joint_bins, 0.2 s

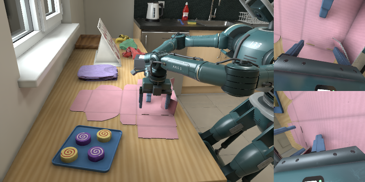R joints 82 28 -92 84 -76 50 -133, 530 3 16, 9 61 -79, 4 -79 -61, 0. L joints 94 29 -98 85 96 -79 -35, 520 104 42, 3 -10 -99, -100 1 -3, 100. Torso joints 260. Base. Camera 646 887 488, -6 -90 -43, -100 5 4

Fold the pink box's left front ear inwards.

128 128 128 128 128 128 128 0 128 124 129 140 126 129 145 231 128 128 128 128
